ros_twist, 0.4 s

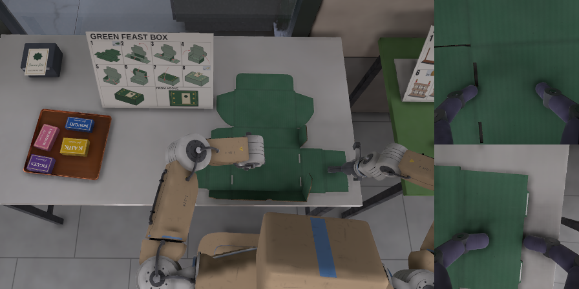R 422 -274 2, 20 13 -97, 5 -99 -12, 40, tips 0 -29 130, 0 28 130. L 433 76 18, 23 0 -97, 1 -100 0, 76, tips 0 46 146, 0 -46 147. Base. Camera 29 160 1297, 34 1 -94, 5 -100 1

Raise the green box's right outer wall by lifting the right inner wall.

right_twist: {linear: {x: 0.000, y: 0.016, z: 0.001}, angular: {x: 0.00, y: 0.00, z: 0.00}}
right_gripper: {position: 0.041}
right_thumb: {thumb_x: 0.000, thumb_y: 0.000, thumb_z: 0.000}
right_index: {index_x: 0.000, index_y: 0.000, index_z: 0.000}
left_twist: {linear: {x: 0.000, y: 0.000, z: 0.000}, angular: {x: 0.00, y: 0.00, z: 0.00}}
left_gripper: {position: 0.061}
left_thumb: {thumb_x: 0.000, thumb_y: 0.000, thumb_z: 0.000}
left_index: {index_x: 0.000, index_y: 0.000, index_z: 0.000}
cmd_vel: {linear: {x: 0.000, y: 0.000}, angular: {z: 0.000}}
